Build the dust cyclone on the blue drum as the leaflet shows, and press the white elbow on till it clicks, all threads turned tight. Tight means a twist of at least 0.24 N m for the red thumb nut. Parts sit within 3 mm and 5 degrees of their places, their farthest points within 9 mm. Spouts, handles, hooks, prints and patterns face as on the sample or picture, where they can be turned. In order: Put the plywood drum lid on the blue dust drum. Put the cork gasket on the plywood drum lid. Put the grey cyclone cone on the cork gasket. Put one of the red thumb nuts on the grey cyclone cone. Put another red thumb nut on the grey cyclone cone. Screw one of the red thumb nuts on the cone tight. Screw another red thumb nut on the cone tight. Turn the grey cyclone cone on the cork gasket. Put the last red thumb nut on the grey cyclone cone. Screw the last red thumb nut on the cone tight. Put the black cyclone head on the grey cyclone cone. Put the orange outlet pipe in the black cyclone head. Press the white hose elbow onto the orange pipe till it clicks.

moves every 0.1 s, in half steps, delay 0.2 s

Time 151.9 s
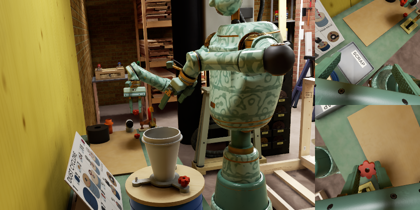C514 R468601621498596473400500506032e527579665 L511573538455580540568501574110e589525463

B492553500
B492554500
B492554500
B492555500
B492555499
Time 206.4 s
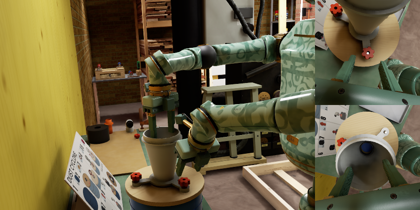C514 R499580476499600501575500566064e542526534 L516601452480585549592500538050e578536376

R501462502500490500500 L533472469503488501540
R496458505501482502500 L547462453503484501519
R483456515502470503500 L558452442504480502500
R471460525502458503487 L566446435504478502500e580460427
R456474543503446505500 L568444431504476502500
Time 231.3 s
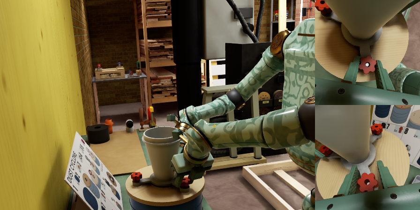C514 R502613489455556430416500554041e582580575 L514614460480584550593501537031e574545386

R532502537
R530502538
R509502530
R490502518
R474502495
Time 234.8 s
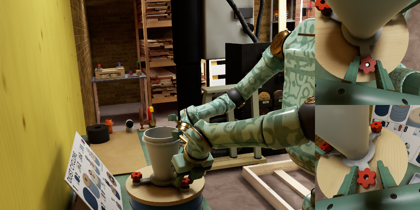C514 R502613490455556430416500554041e581579576 L514614460480584550593501537031e574545386

R525502527
R529502536
R528502535
R509502527
R489502516
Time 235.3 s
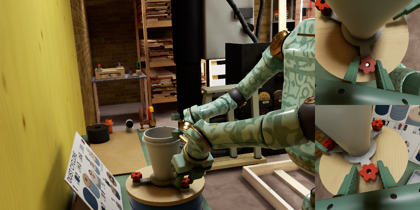C514 R507613495454555430416499555041e586577582 L514614460480584550593500537031e574545386

R475502497
R471502475
R469502465
R472502465
R489500474
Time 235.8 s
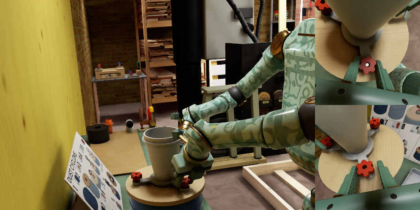C514 R504613494455556430416500554041e583578579 L514614460480584550593500537031e574545386

R509500480
R513502490
hold
hold
hold
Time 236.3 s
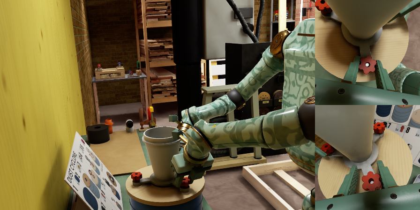C514 R503613489454556431416499555041e582579576 L514614460480584550593500537031e574545385

R513502513
R522502529
R529502536
R527502533
R508502525
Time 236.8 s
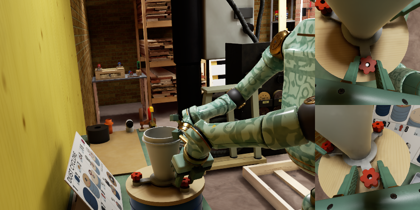C514 R506613493454555430416499554041e585578581 L514614460480584550593500537031e574545386

R489502516
R475502497
R472502477
R472502468
R472500468
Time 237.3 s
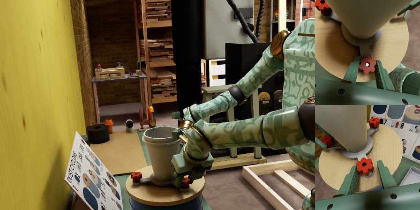C514 R505613496455556430416500554041e584577581 L514614460480584550593500537031e574545386

R491500473
R510502485
R522504505
R523502523e523500523
R528502532e526496531
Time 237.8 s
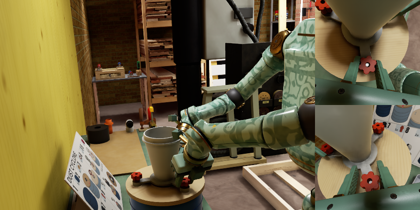C514 R503613490454555431416499554042e582578577 L514614460480584550593500537031e574545386

R524502532e523492531
R513502522e513492522
R498502513502498496507
R492502502511498491500
R492500498523500484500
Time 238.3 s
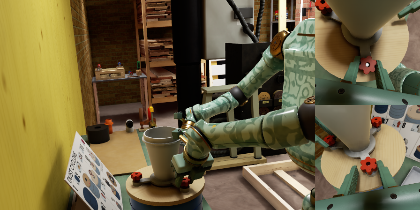C514 R508613497455556430416499554042e586577583 L514614460480584550593500537031e574545386

R494500494532500479500
R493500492537500476500
R492504495535500477500
R493504497530500480500
R496504500518500487500
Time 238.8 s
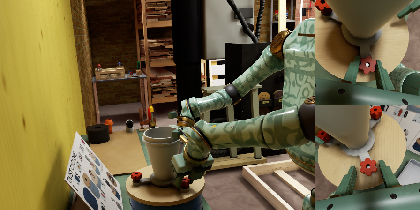C514 R507613496465577447416500554048e574572577 L514614460480584550593500537031e574545386

R497500499
hold
hold
hold
hold
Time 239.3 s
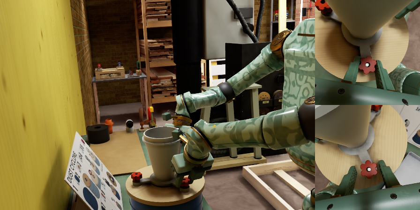C514 R507613496471585455416500554048e570571574 L514614460480584550593500537031e574545386

R494504501
R492506502
hold
R496502500
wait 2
R498502504500510500500 L501518502
R499502505500520500500 L501512502
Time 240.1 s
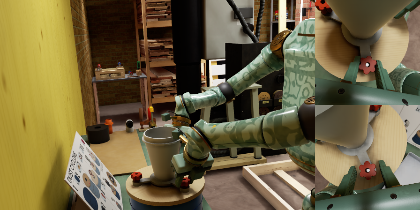C514 R506614496471585455416500554048e570571574 L514614460480584550593500537031e574545386

R498500504500516500500 L503504501
R498498501500506500480 L502498499
hold
L502496499
hold
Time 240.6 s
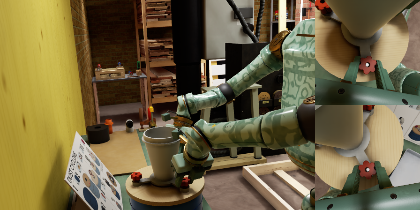C514 R506614496467585458422500562032e571572574 L514614460480585550593500537031e574545385

R499500503501502502494
R499500503501512502500
R499500503500524500500
R499500503502540499500
R499500503502552499500
R500500504502562499500
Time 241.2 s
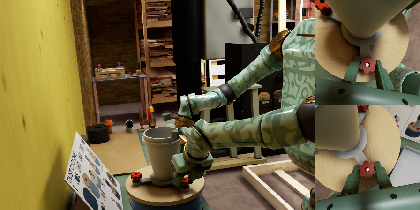C514 R505614496460585464433500574032e572573573 L514614460480585549593500537031e574545385

R500502504502566499500
R500502504502564499500
R502502503502558499500
R502502503502546499500
R501502502502532499500
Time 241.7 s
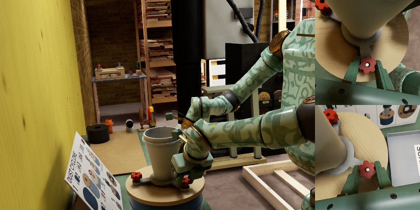C514 R505614497447584491483500599032e573580562 L514614460480585549593500537031e574545385

R501502502502518499500
hold
hold
R501502502502484499514
R502502499502468499500
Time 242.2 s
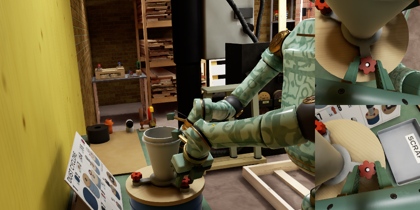C514 R505614497446584499499500600032e574582557 L514614460480585549593500537031e574545386

R502500499502450499500
R501498497500434500500
R502498496500422500500
R503498498497418499500
R503496498497420499500
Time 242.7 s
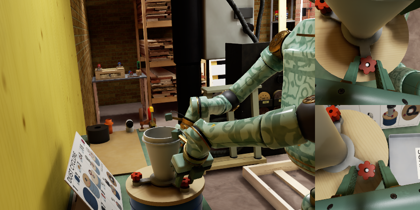C514 R505614497453585476453499588046e573576569 L514614460480585549593500537031e574545385

R503496498498426501500
R503496498498440501500
R502496499498458501500
R502498499500478500500
R502498499500492500500
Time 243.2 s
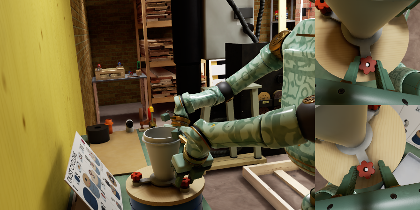C514 R506614497475585453412500547046e569569575 L514614460480585549593500537031e574545385

hold
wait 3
R504498500
R506498499
R506498499
hold
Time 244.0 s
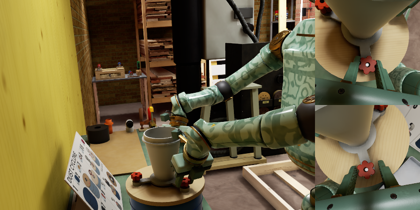C514 R506614496476585452410500544046e569569575 L514614460480585549593500537031e574545385

hold
hold
R501498502500500500482
hold
hold
hold
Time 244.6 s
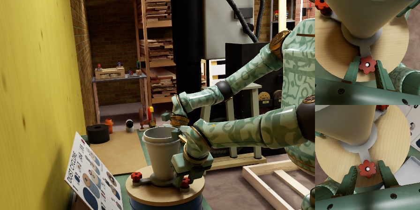C514 R506614496476585453410500544032e569569575 L514614460480585549593500537031e574545385

hold
R502498499500500500495
R502498499500506500500
R501498502500516500500
R501498502500530500500
R501498502500544500500
R501498502500552500500
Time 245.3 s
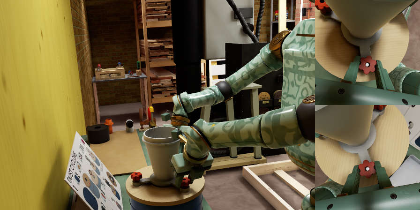C514 R506614496473585455414500551032e570569575 L514614460480585549593500537031e574545386

R501498502500554500500
R501498502502548499500
R501498502502536499500
R501498502500524500500
hold
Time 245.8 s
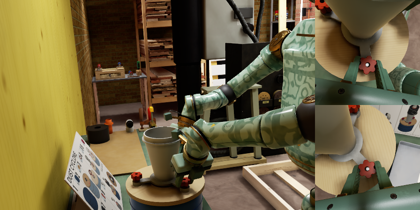C514 R506614497456585471445500583032e572574571 L514614460481585549593500537031e574545386

hold
hold
R503498501500486500514
R502498499500470500500
R503500498500450500500
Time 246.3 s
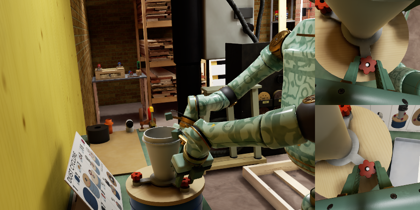C514 R506614497454585474450500587035e572574571 L514614460480585549593500537031e574545386

R503500498500434500500
R503498498500424500500e487476513
R503496498498420501500
R503496498498420501500
R503498498500426500500
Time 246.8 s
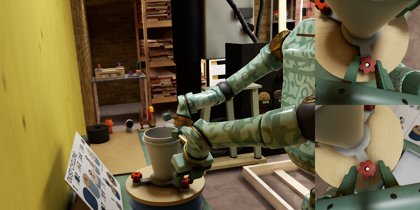C514 R506614496474585454413500549046e569568575 L514614460480585549593500537031e574545386

R505498497500442500500
R506498499498458501500
R504498500498478501500
R503498501500492500500
hold
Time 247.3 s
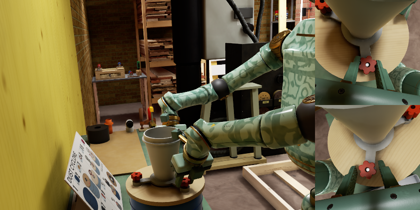C514 R507614496501584446400500498046e564565570 L514614460481585549593500537031e574545386

hold
R500500500500500500481
hold
hold
hold
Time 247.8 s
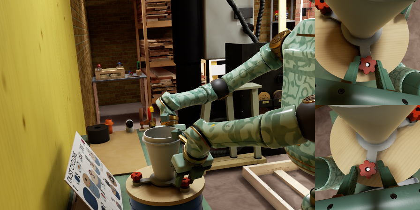C514 R507614496502585447400500496032e563565569 L514614460481585549593500537031e574545386

R502498499501502502494
hold
R502498499500502500500
R501500502500510500500
R501500502500522500500
R501500502500536500500
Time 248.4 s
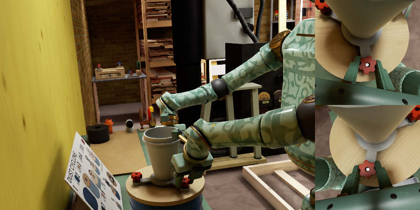C514 R507614496501585447400500498032e564565570 L514614460481585549593500537031e574545386

R501500502500546500500
R499500503500552500500
R499500503500552500500
R499500503500542500500
R499500503500532500500
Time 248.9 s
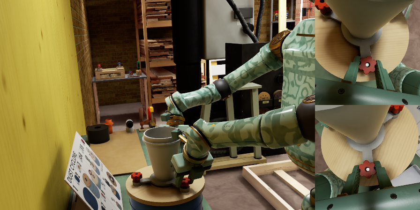C514 R507614496482585450406500534032e568567575 L514614460481585549593500537031e574545386

R501500502502520499500
hold
hold
R501500502500504500500
hold
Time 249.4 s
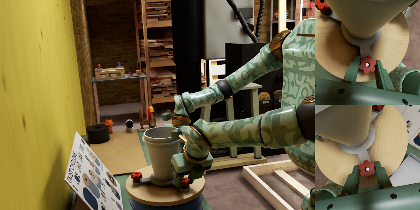C514 R506614496473585454414500551032e569568576 L514614460481585549593500537031e574545386

hold
R501500502500508500500
R501500502500514500500
R499500503500520500500
R499500503500522500500
R499500503500520500500
R499500503500518500500
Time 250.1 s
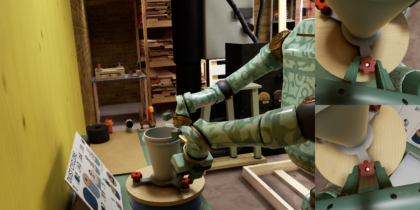C514 R506614496469585457418500558032e570569576 L514614460481585549593500537031e574545386

hold
hold
hold
R498500501502506499519 L502496499501498502519
hold
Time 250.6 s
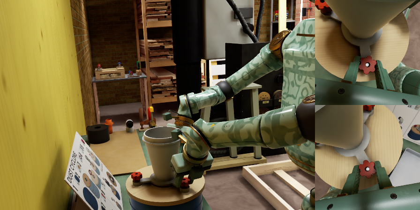C514 R506613496466584459423500563032e570569576 L514614460481585549593500537031e574545386

R502498499
L502500499500500500500
R504494502 L502496496
R507484508 L505486492
R510476513500498500500 L508474486500498500500
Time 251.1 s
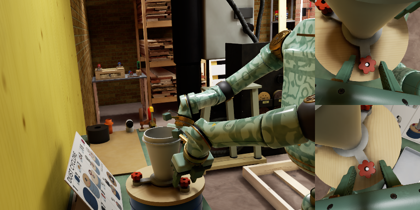C514 R506614497465585460424499565051e570569576 L514614460480585549593500537050e574544385

R511470519501496497500 L511466479
R509474530502490496500 L516458469501494502500
R502484543507482496500 L527450460503488501500e525460445
R495502557510476494513 L540442450503484501540
R486516567514470492500 L552438439503482501540
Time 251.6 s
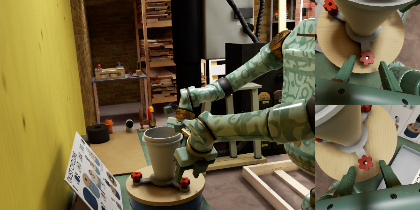C514 R508608502469586460421500561051e571564582 L517606454478584549591501540050e578538376

R479530573515466491500 L560438433504480502540
R476536573518464491500 L564440431504480502526
R473540572519464493500 L564442431503480501500
R472542570517464494500 L565442430504480500500
R472542570519466496500 L565444430504480502500
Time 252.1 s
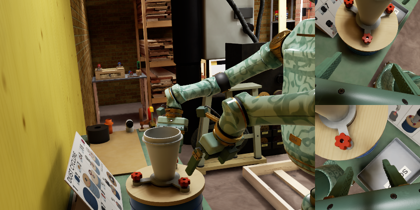C514 R504614520487593466407500536064e568560582 L531590438468582547583501556110e596527356

R474540569520466498500 L564446431504480502500
R477536563518470499500 L557452440503482501500
R478532553514474501500 L547460451503486501500
R483524541513480502500 L535470465500490500500
R488514526508488502500 L523480477500492500500
